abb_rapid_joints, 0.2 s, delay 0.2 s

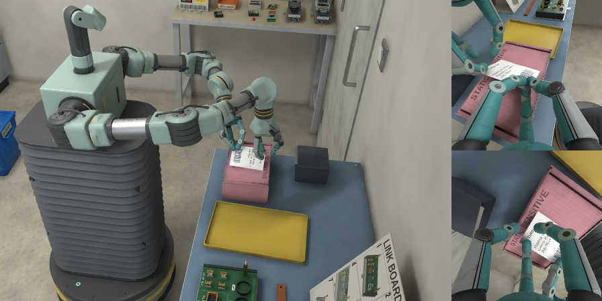R joints 101 9 -93 57 -121 110 13, 635 -54 129, 11 0 -99, -99 1 -11, 29, tips 0 -22 147, 19 11 147, -19 11 146. L joints 75 36 -73 112 -120 53 -70, 530 -27 119, 32 -77 -54, -75 -56 35, 0, tips 0 6 147, 7 -3 146, -7 -6 147. Torso joints 247. Base. Camera 625 -1232 1055, -8 78 -62, 99 12 3
T_ROB_R: MoveAbsJ [100.9,8.8,-93.0,57.4,-120.8,110.3,13.3], vmax, fine, tool0;
T_ROB_R: g_MoveTo 28.8;
T_ROB_R: Set_thumb [0.0,-22.2,146.7];
T_ROB_R: Set_index [19.3,11.3,146.6];
T_ROB_R: Set_middle [-19.5,11.3,146.2];
T_ROB_L: MoveAbsJ [74.5,36.0,-72.8,112.5,-120.3,52.8,-70.3], vmax, fine, tool0;
T_ROB_L: g_MoveTo 0.0;
T_ROB_L: Set_thumb [0.0,6.5,147.0];
T_ROB_L: Set_index [7.4,-3.2,146.4];
T_ROB_L: Set_middle [-6.6,-5.7,147.3];
Set_torso [246.7];
Set_base [0.0,0.0,0.0];

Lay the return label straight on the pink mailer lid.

T_ROB_R: MoveAbsJ [99.0,8.9,-92.6,58.8,-121.7,107.9,15.9], vmax, fine, tool0;
T_ROB_R: g_MoveTo 28.3;
T_ROB_R: Set_index [19.4,11.0,146.3];
T_ROB_R: Set_middle [-19.6,11.3,146.2];
T_ROB_L: MoveAbsJ [73.4,36.0,-73.1,112.5,-121.2,52.0,-70.3], vmax, fine, tool0;
T_ROB_L: Set_thumb [0.0,1.1,144.2];
T_ROB_L: Set_index [2.3,-1.4,143.4];
T_ROB_L: Set_middle [-1.4,0.5,143.6];
Set_base [0.1,0.0,0.0];
